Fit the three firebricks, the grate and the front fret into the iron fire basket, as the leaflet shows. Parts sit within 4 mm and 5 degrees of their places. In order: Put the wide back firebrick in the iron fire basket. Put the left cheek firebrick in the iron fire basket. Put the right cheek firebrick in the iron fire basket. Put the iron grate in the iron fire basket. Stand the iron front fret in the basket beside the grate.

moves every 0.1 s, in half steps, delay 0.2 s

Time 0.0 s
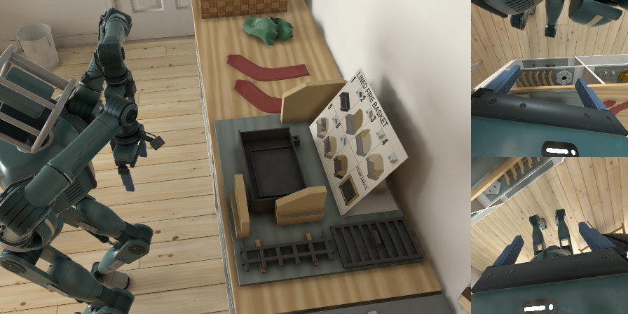C548 R432735441500600499486499401110e390694380 L413736500500600500514500599110e401702571

hold
R500496500 L500496500
R500486500e500486500 L500486500e500486500
R500470500e500470500 L500470500e500470500
R500458500e500458500 L500458500e500458500
R500448500e500456502 L500448500e500456498
R500448500e500456502 L500448500e500456498
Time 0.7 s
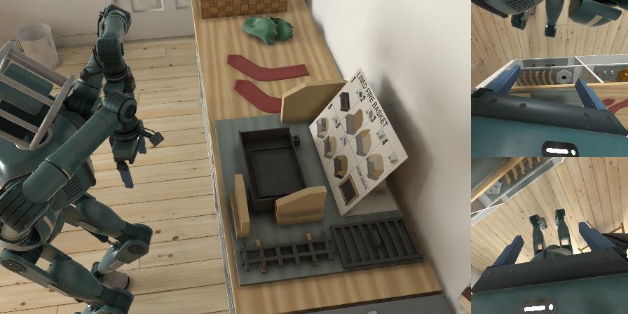C548 R432731441500600499486499401110e389691380 L413732500500600500514500599110e401699570

R500456500e500458500 L500456500e500458500
R500460500e500458500 L500460500e500458500
R500460500e500458500 L500460500e500458500
R500458500e500458500 L500458500e500458500
R500456500e500458500 L500456500e500456500
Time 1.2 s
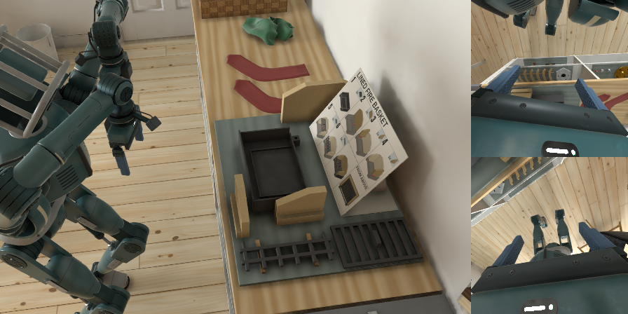C548 R432718441500600499486499401110e389679381 L413719500500600500514500599110e401687570

R500460500e500458500 L500460500e500458500
R500462500e500458500 L500462500e500458500
R500462500e500458498 L500462500e500458500
R500466500e500458496 L500466500e500460502
R500480500e500472496 L500480500e502472502
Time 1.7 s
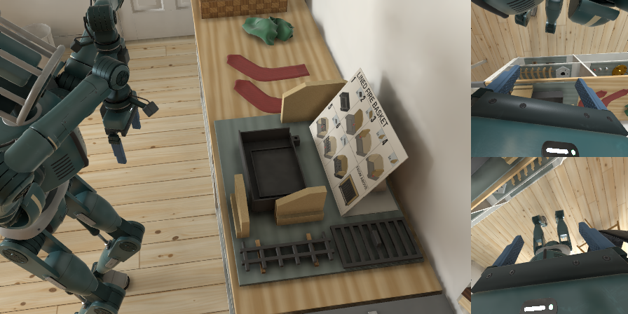C548 R432707441499600499486499401110e389668381 L413708500500600500514500599110e401676570

hold
hold
hold
hold
hold
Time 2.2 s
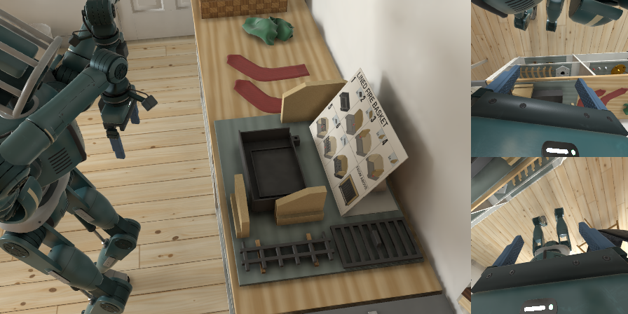C548 R432704441499600499486499401110e390662380 L413705500500600500514500599110e401670571

B506500500
B518499501
B532498501
B544498501
B554497502
B560497502
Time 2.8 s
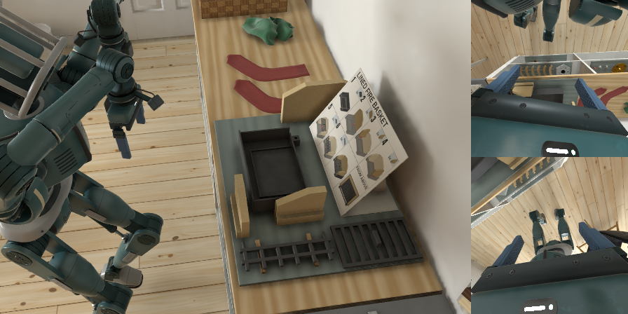C548 R438703440500600499486499401110e396662379 L419704499500600500514500599110e407670569

B563497502
B563497502
L500500500 B559497503
B552497502
B542498501
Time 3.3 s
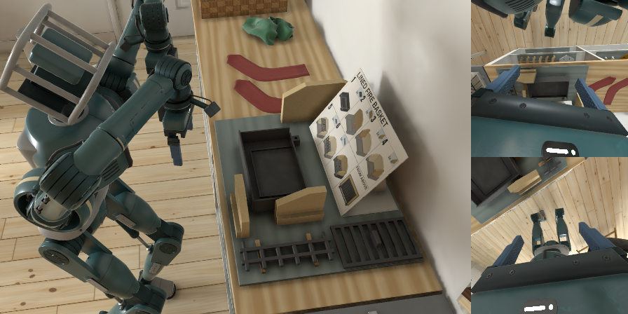C548 R470703435499600499487499401110e428662374 L451704493500600500513500599110e437670564

B531499501
B518499501
hold
hold
hold
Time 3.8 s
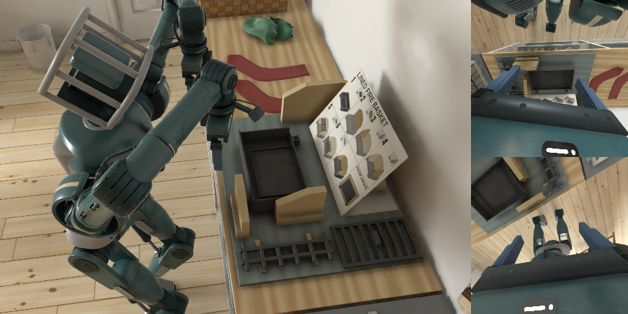C548 R491704432499600499488499401110e449662370 L471705490500600500512500599110e457670561

hold
hold
hold
hold
L509504507500500498460
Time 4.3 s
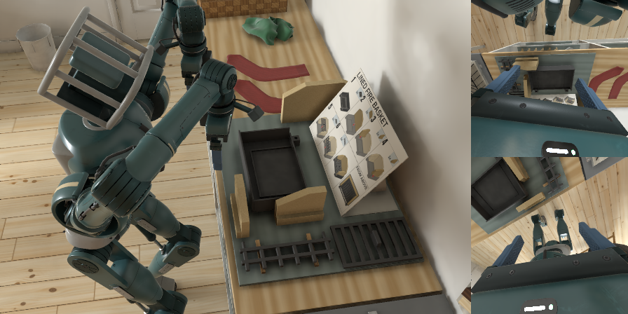C548 R490703432499600499488499401110e448662370 L470704490500600500512500599110e457670561

L524512517500498496460
L541520531499496494460
L553526542499496494460
L570534554499496490460e502542536
L583540562499496488500e499548540
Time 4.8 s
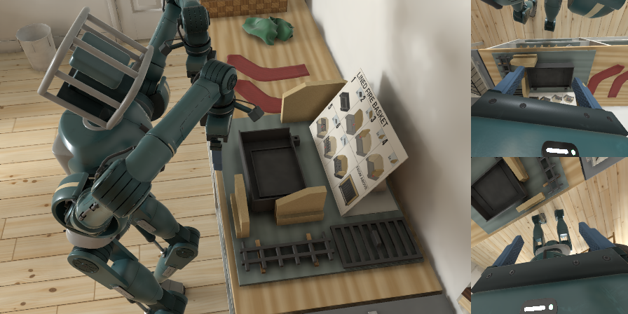C548 R490703432500600499488499401110e448662370 L475707493503600499511500599091e458673564

L589540567500494486500e500550538
L589540567502494486500
L589542567502494486500
L587540566500494486500
L589540567500494486500
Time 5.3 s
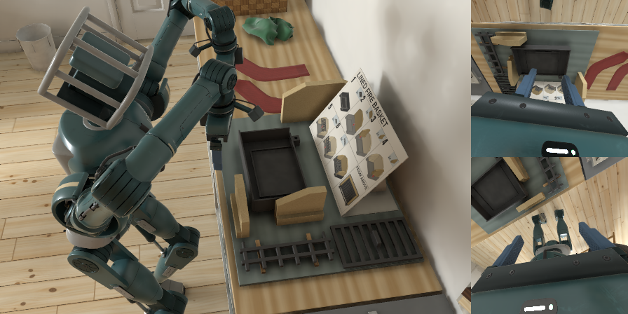C548 R490703432500600499488499401110e448662370 L496717509513599499506500600051e458686573

L589540567502494486500e496534518
L589540567502494486500e496528514
L587540566502494486500e499528512
L587540566502494486500e503526508
L589540567502494486500e505524507
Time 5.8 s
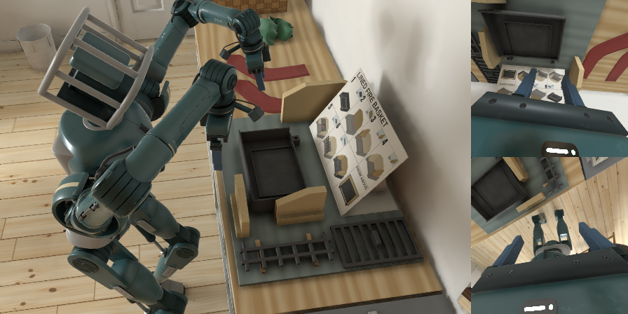C548 R490703432500600499488499401110e448662370 L519727527524597500501500600051e458697579

L591540567500494484500e508518503
L589540567500494484500
L589538567502494486500
L589538567502494486500
L589538565502494486500
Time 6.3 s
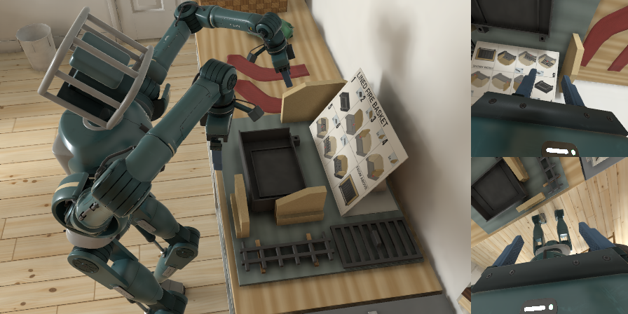C548 R490703432500600499488499401110e448662370 L543738544535594501495500600051e460702580

L587538564502494484500
L589538565502494484500
L587538564504496486500
L574536555503496488500
L560534541501496488500
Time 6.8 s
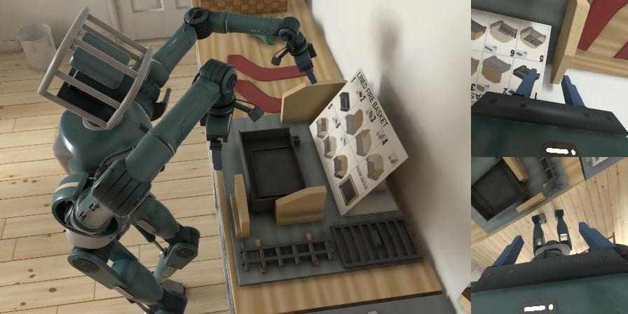C548 R490703432500600499488499401110e448662370 L566749562546589505490500599051e468706576

L539532525
L521528510
L510520503
L504510500
L502506500500500498500
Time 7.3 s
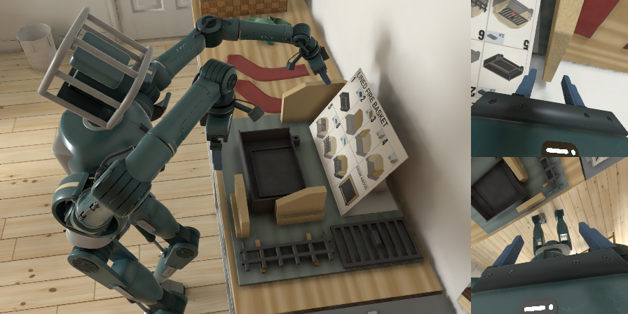C548 R490703432500600499488499401110e448662370 L579758572551586507487500599051e476710571

hold
hold
hold
hold
L506506501498498500500
L510514501496498500500e509500491
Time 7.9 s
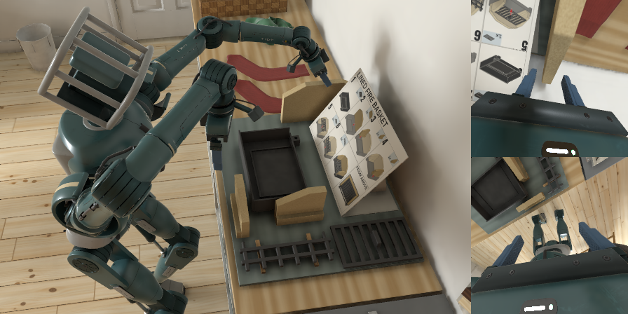C548 R490703432500600499488499401110e448662370 L579760572552585507487500599051e476711571

L506534501
L502550502
L498554502
L500540500
L500526498
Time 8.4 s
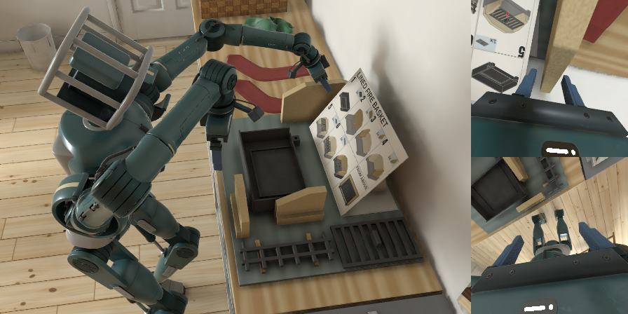C548 R490703432500600499488499401110e448662370 L581768573552585506486501599051e478712570

L500514500
hold
hold
hold
L500500500500500500460
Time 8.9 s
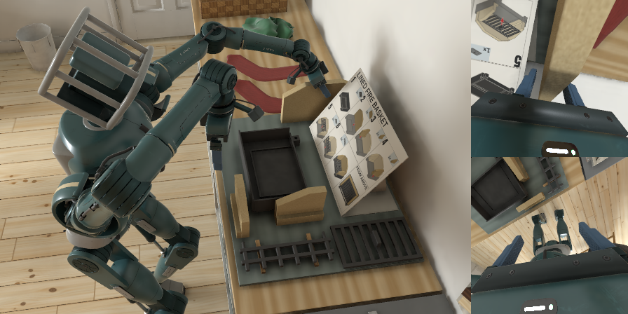C548 R490703432500600499488499401110e448662370 L581773573552585506486501599051e478715570

L500500500500500500460
L500500500500500500460
L500500500500500500462
hold
hold
hold
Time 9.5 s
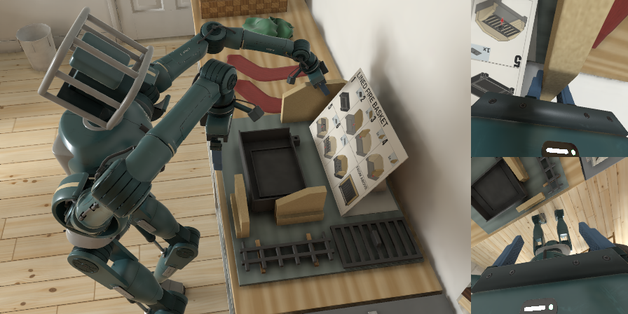C548 R490703432500600499488499401110e448662370 L581773573552585506486501599025e478715570

hold
L500492498
L500482498
L500460498
L498436496500498498500
L487410486500492498500
L478400477500486500500
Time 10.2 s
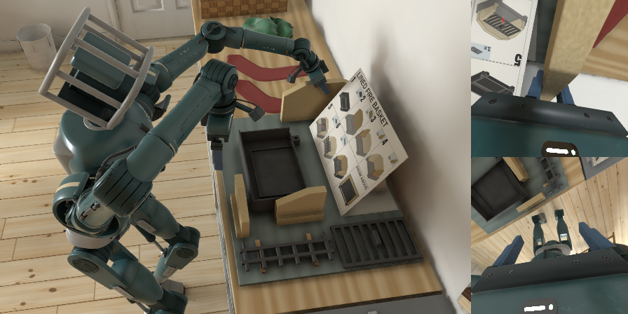C548 R490703432499600499488499401110e448662370 L581771573551586506486501599025e478714570

L473394471498482498500e481454506
L470396464500478498500e484452500
L466400462500476498500e484454498
L463404457500476498500e487456494
L452422448498470498500e487460494
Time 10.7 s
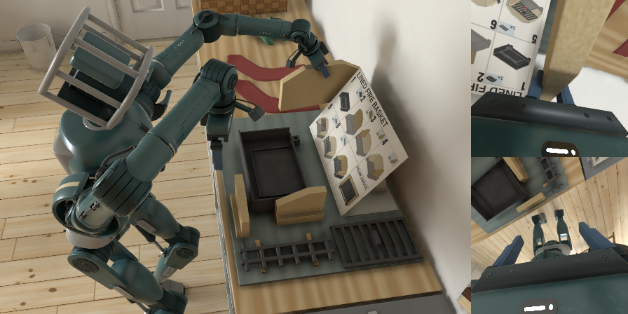C548 R490703432499600499488499401110e448662370 L575747567550586513473501596025e474704571

L441444437500462498500e489462491
L434476428500456500500e495468487
L430500424500456500500e502474484
L426514423500454500500e508478481
L426516423500454500500e513476473
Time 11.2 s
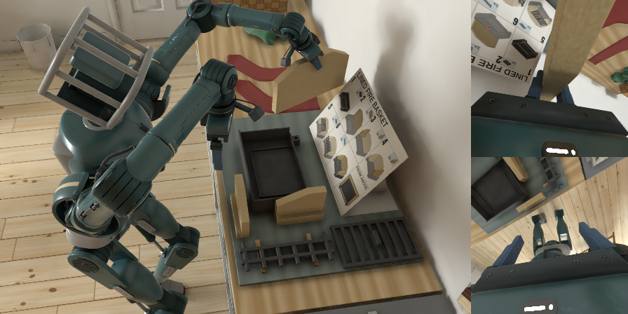C548 R490703432499600499488499401110e448662370 L562731553543586528444501583025e471694569

L425516421500454500500e520476466
L425518421500454500500e523476460
L425518421500454500500e525476455
L425518421500454500500e528480451
L425518421500454500500e528482447
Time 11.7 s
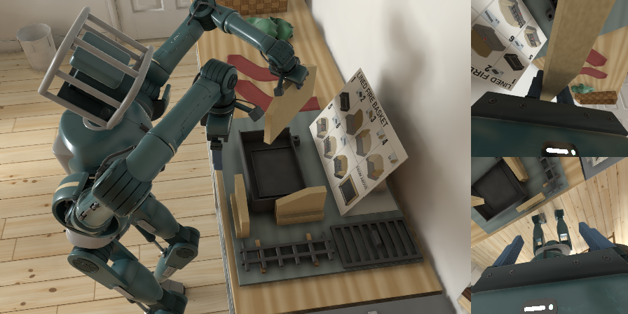C548 R490703432499600499488499401110e448662370 L543737533527586544415500552025e475688562

L425518421500454500500e529484443
L425518421500454500500e529486441
L425520421500454500500e527488441
L434522430500460500500e524494446
L450524446502470502500e519500458
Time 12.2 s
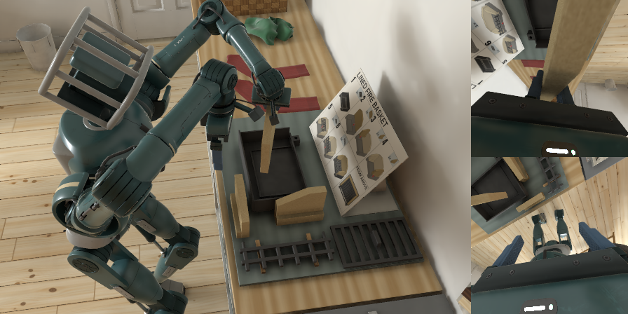C548 R490703432499600499488499401110e448662370 L523742513506586551401500512025e482683548

L468526466500482502500e515504472
L482526482500490500500e512508485
L493518493e507506493
L496510498e502504496
Le500502498
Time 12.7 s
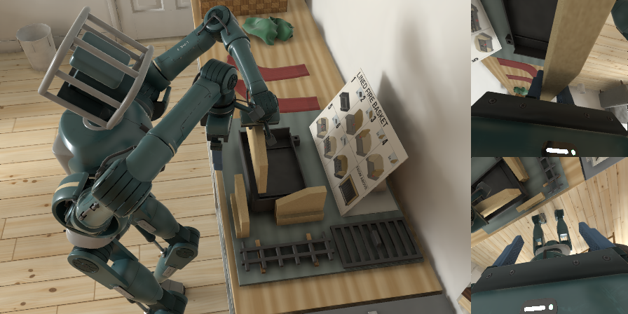C548 R490703432499600499488499401110e448662370 L512749500493586551401499487025e487683539

hold
hold
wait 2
L498498498498498500500
L496500500496498500500
L494502501494498499500
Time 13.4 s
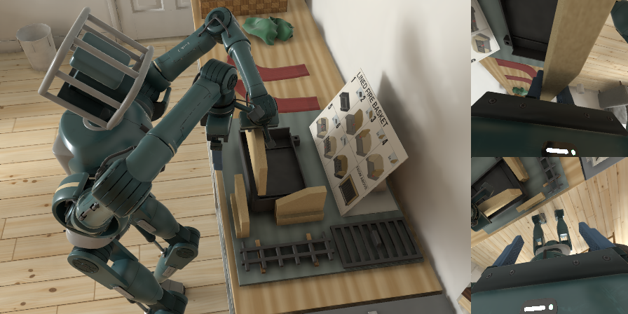C548 R490703432499600499488499401110e448662370 L512751500493586551401499487025e488684538

L494502501494500499500
L494502499496500502500
L496504500
L496504500
L496504504
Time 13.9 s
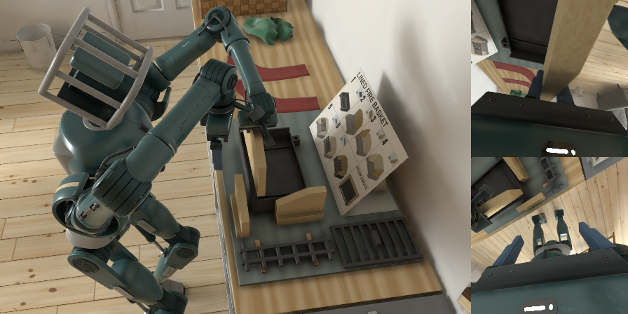C548 R490703432499600499488499401110e448662370 L511753501492588547401499486025e487685541

L496502504
L495502506
L498500502
L496502498
L496502496504500500500
